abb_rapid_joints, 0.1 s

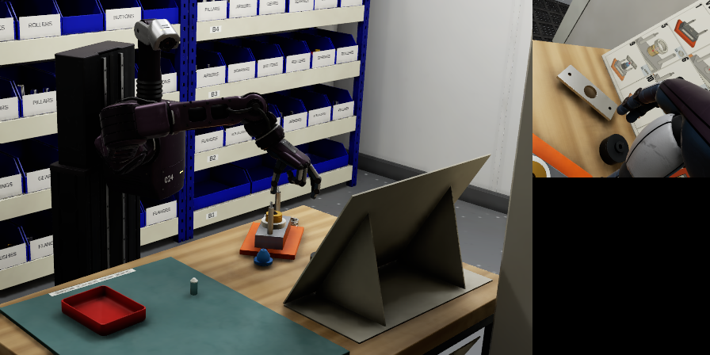R joints 134 53 -118 101 97 -62 32, 528 -204 141, 1 0 -100, 97 25 1, 73, tips 12 -4 104, 20 82 105, 6 82 105, -9 34 56, -18 32 50. Torso joints 502. Base. Camera 1176 -1876 759, -37 87 -31, 91 40 4
MoveAbsJ [134.4,53.1,-118.0,101.1,97.0,-61.7,32.2], vmax, fine, tool0;
g_MoveTo 72.8;
Set_thumb [12.1,-3.5,104.5];
Set_index [20.2,81.5,105.4];
Set_middle [5.8,82.1,105.4];
Set_ring [-8.6,33.7,55.5];
Set_little [-17.7,32.4,49.6];
Set_torso [502.3];
Set_base [0.0,0.0,0.0];

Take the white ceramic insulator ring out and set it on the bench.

MoveAbsJ [136.8,55.9,-119.1,112.7,93.3,-62.0,41.7], vmax, fine, tool0;
g_MoveTo 73.2;
Set_thumb [12.2,-3.6,104.5];
Set_index [20.2,82.3,105.4];
Set_middle [5.7,82.5,105.4];
Set_ring [-8.6,34.0,55.1];
Set_little [-17.4,32.5,49.6];
Set_torso [503.3];
